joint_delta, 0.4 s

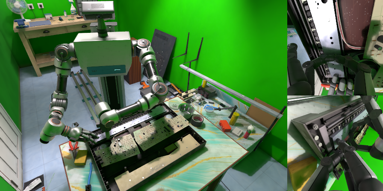R joints 16 16 -8 90 -111 91 94, 512 -105 64, 3 78 -62, -20 61 76, 0, tips 0 25 136, 23 10 155, 0 33 156, -23 9 155. L joints 67 12 -85 82 -105 88 77, 470 -16 55, -12 -2 -99, 98 15 -12, 0, tips 0 9 129, 23 -96 134, 0 -7 131, -23 -100 132. Torso joints 650. Base. Camera 1162 116 882, -79 11 -61, 13 99 0

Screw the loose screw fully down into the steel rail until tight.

R499500498498495497495500t500506495i500483495m500488499r500500500 L534474455481512511112501t500499499i500500500m500506496r500500500 B500500500
